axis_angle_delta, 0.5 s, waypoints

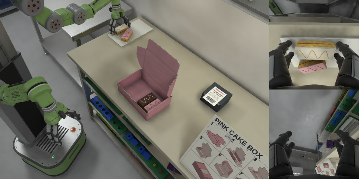R 491 -160 1047, 24 0 -97, 0 100 0, 120, tips 18 -68 147, 18 68 147, -18 68 147, -18 -68 147. L 283 708 909, 19 -8 -98, 40 92 0, 121, tips 19 68 147, 18 -68 147, -18 -68 146, -18 68 146. Base. Camera 951 -471 1958, -25 56 -79, 90 44 2

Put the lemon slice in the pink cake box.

right position: 0.0 0.0 0.0; rotation: 1.00 0.09 0.02 0.1; gripper: 12.1; thumb: 0.0 0.0 0.0; index: 0.0 0.0 0.0; middle: 0.0 0.0 0.0; ring: 0.0 0.0 0.0
left position: 0.1 -0.2 0.1; rotation: -0.35 0.16 0.92 0.2; gripper: 12.0; thumb: 0.0 0.0 0.0; index: 0.0 0.0 0.0; middle: 0.0 0.0 0.0; ring: 0.0 0.0 0.0
base: 0.0 0.0 -0.1
